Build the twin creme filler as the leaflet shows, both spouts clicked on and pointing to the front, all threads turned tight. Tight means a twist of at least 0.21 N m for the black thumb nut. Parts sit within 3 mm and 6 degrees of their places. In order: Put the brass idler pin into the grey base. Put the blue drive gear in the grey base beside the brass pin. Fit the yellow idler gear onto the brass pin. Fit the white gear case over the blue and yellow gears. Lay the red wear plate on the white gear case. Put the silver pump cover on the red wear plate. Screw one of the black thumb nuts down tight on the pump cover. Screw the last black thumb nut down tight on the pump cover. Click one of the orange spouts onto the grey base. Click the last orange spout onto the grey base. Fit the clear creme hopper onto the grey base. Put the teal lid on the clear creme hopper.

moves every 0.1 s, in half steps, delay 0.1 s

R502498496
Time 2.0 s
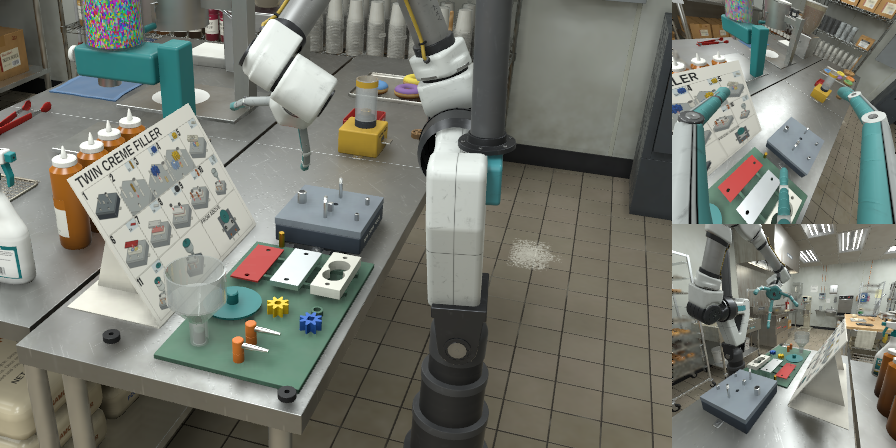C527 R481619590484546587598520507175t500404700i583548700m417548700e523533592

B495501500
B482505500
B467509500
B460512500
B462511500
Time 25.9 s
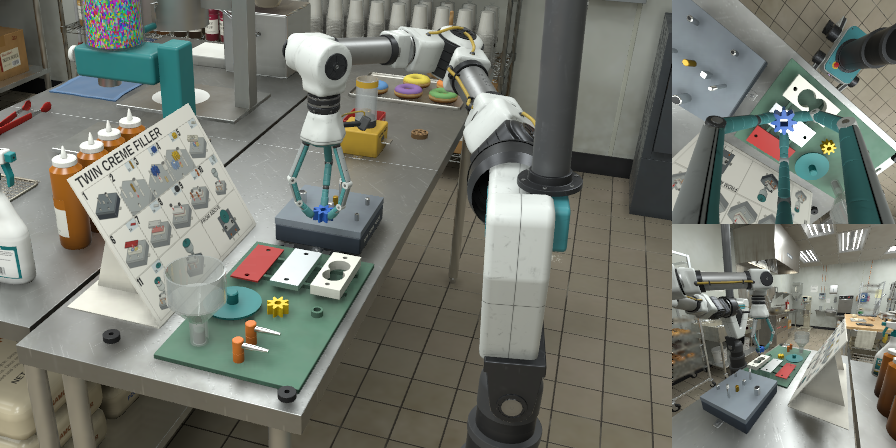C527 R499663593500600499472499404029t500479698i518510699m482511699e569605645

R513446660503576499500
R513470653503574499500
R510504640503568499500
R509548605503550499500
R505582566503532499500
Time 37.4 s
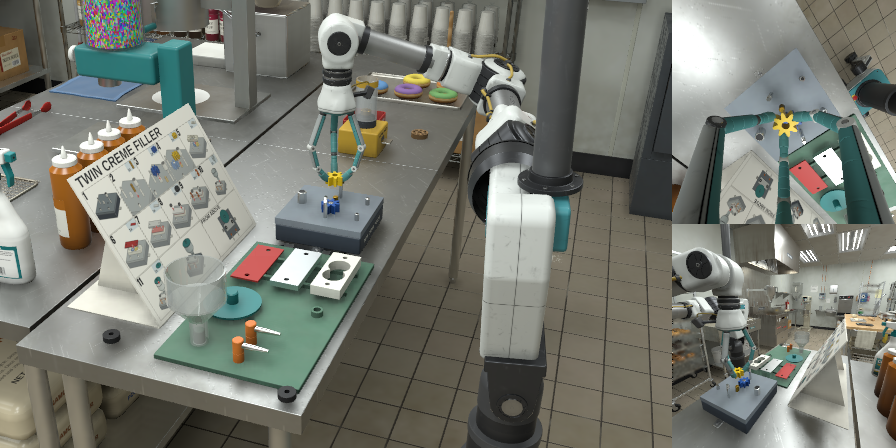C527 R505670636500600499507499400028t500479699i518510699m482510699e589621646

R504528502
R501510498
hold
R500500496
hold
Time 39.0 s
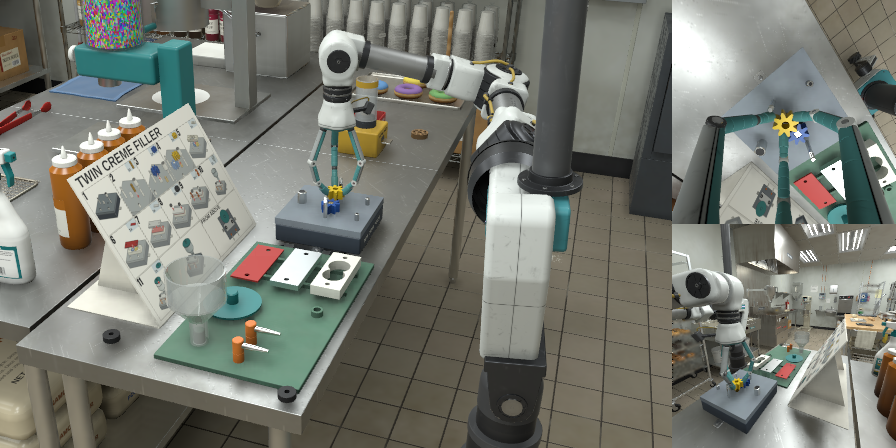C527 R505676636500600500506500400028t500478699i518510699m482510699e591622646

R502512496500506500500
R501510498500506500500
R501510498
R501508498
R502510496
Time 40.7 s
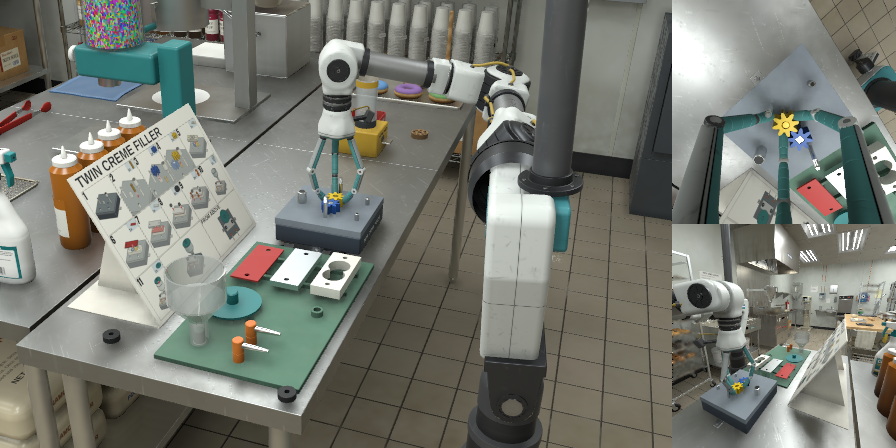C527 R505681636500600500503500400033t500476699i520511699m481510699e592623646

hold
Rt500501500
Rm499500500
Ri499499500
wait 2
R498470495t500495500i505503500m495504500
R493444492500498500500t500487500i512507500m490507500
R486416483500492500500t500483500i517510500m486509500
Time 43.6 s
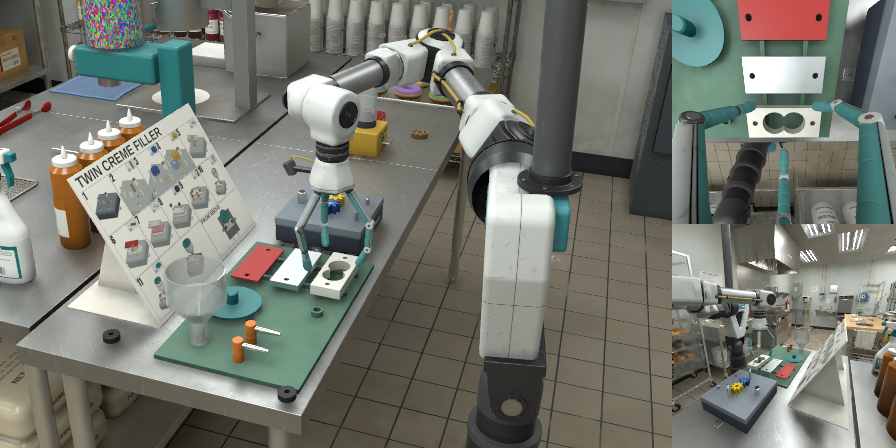C527 R503682572501600500575499566097t500445699i547528699m453528699e555604643

hold
hold
R502514496
R502530496
R502540496
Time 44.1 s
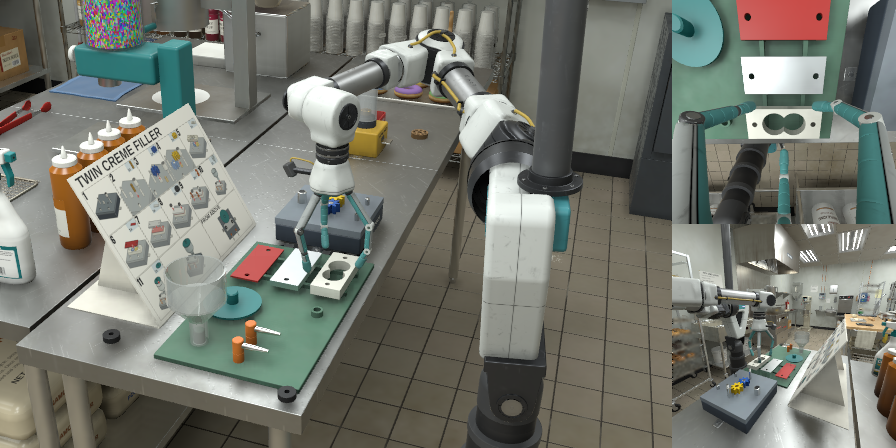C527 R503684572500600500575500566097t500445699i547528699m453528699e555605643

R501538498499500502500
R501526498
hold
hold
Rt500503500i497498500m503498500
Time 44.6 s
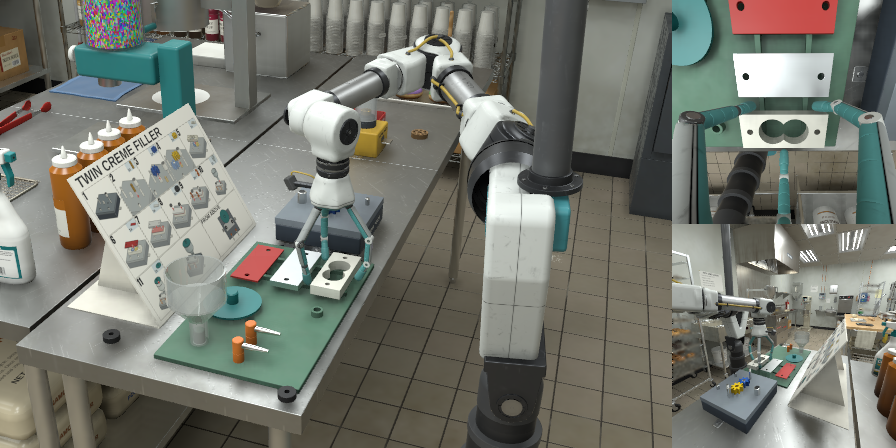C527 R503690573500600500575500566097t500445699i547528699m453528699e555607643

Rt500509500i492495500m508495500
Rt500513500i489494500m511494500
Rt500512500i489494500m511494500
Rt500512500i490494500m500500501
Rt500503500i496498500m506496500
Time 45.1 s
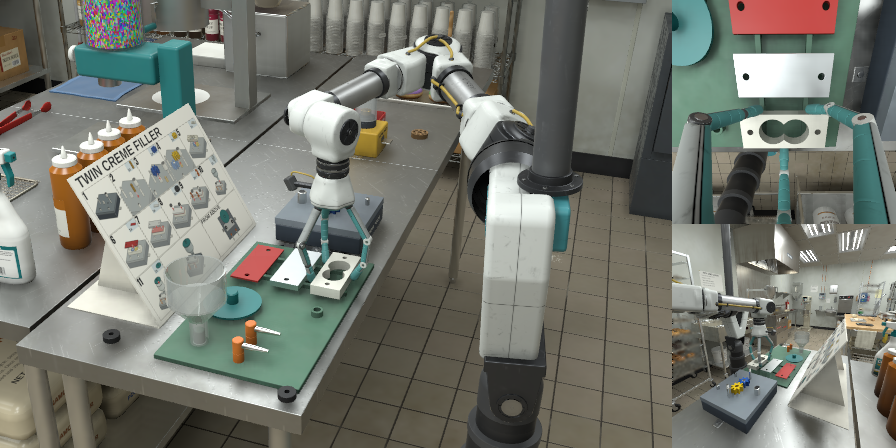C527 R503690573500600500575500566073t500460699i536520700m459524700e555607643

Rt500506499i489496498m517489497
Rt500510497i483493496m528483494
Rt500513497i482495496
Ri483498497
Ri485501498m522485496
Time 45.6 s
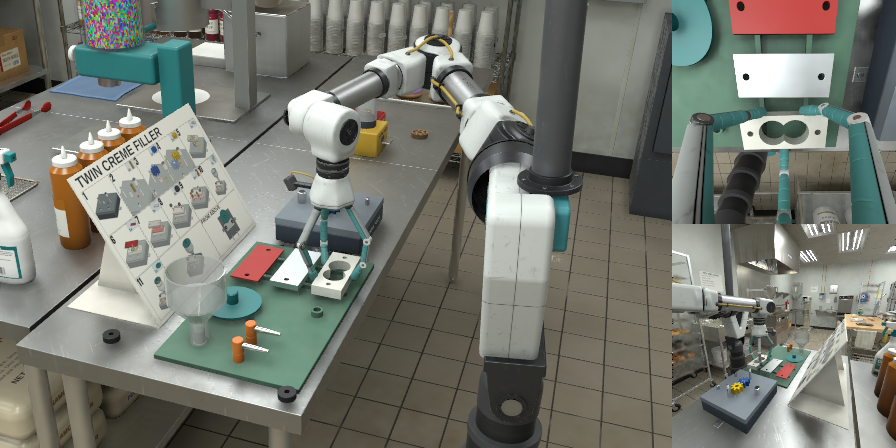C527 R503690573500600500575500566066t500463698i532515698m460524699e555607643

Rt500510499i484502498
Ri484503498
hold
hold
R501470498t500508498i488493497m523487496
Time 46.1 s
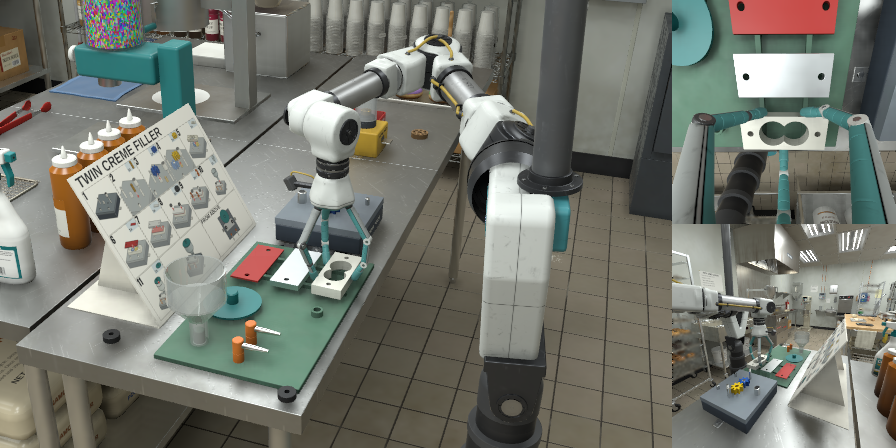C527 R503690573500600500575500566066t500464698i530517698m458523700e555607643

R501442503t500506499i490494498m521488497
R498408520i491495498m520489497e537482504
R499392543t500504500i491502499m518489497
R498396579t500504499i491503499
R496414612i491504499m517489497
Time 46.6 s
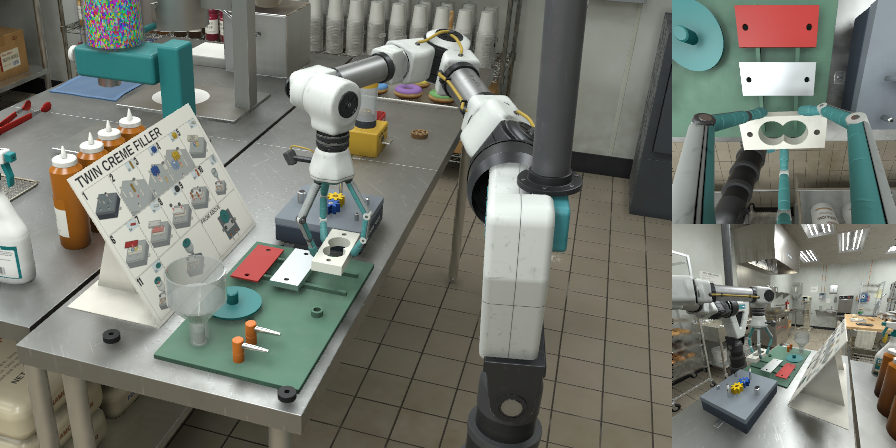C527 R502674579499600500575501566065t500464698i531513698m459523700e562604644

R495438639
R494456654i492503499m517489497
R493466663t500503500i492503499
R493470663m517490497
R494474661i492504499
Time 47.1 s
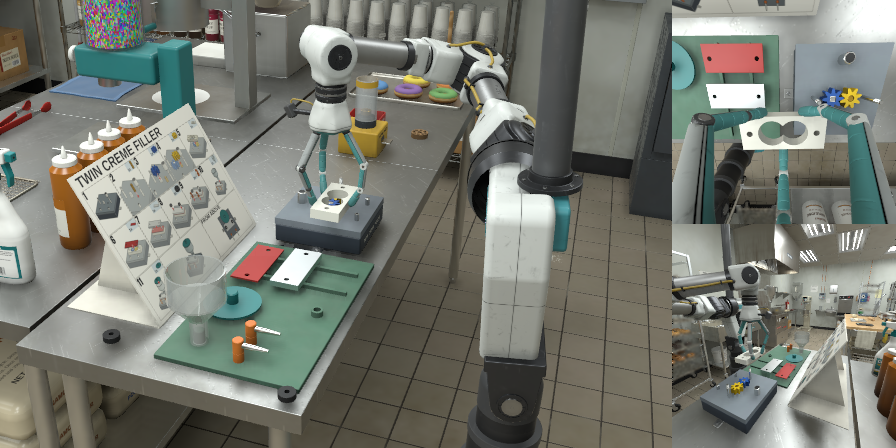C527 R501664610500600499575501566065t500464698i530514698m458523700e579613647

R496478650
R497498614
R499518572
R498524533
R499518511
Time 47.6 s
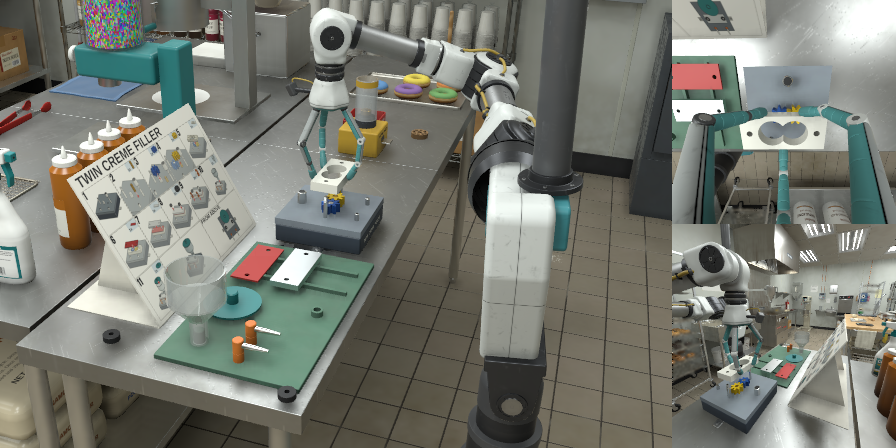C527 R500665632500600499575501566065t500464698i530515698m458523700e584617647

hold
R502502496
hold
hold
hold
hold
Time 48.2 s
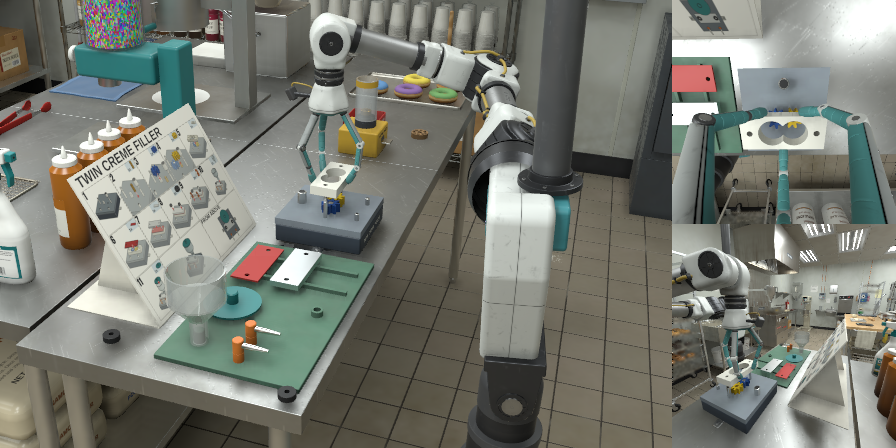C527 R500666633500600500575500566065t500464698i530515698m458523700e585617647

R503500499499500497500
R503506499i492505499
R503510499
R501512498
R502510496
R502510496
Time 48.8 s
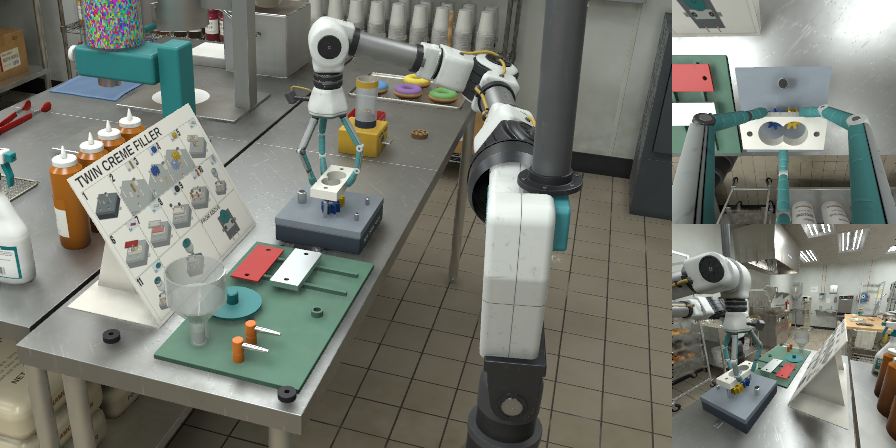C527 R500669633501600499575500566065t500465698i530516698m458523700e585617647

R502510496
R501512498
R501512498
R502512496498500499500
R502512496
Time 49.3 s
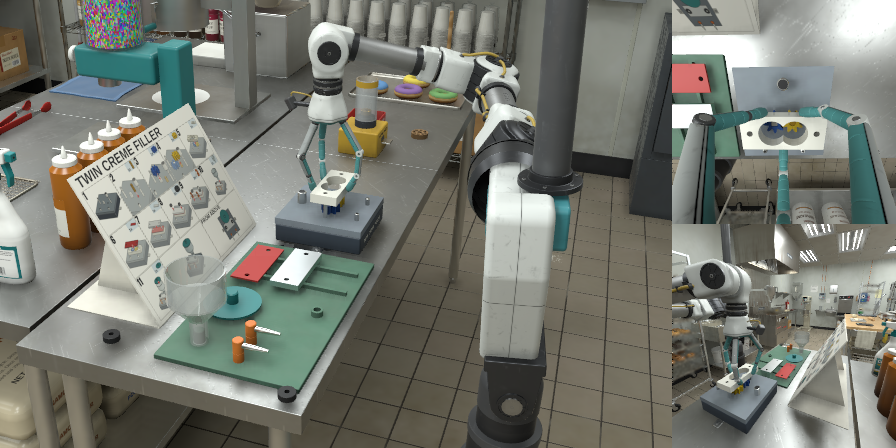C527 R500672633501600499575500566065t500465698i530516698m458523700e585618647

R502512496
R502512496
R502510496
R502510496
R502512496
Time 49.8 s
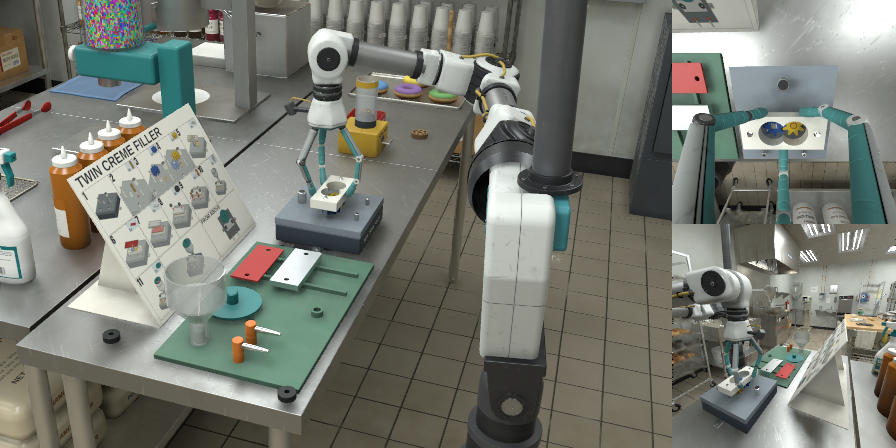C527 R500675633501600499575500566065t500465698i530516698m458523700e586619647

R502512496
R502512496
R502512496
R502512496
R501512498
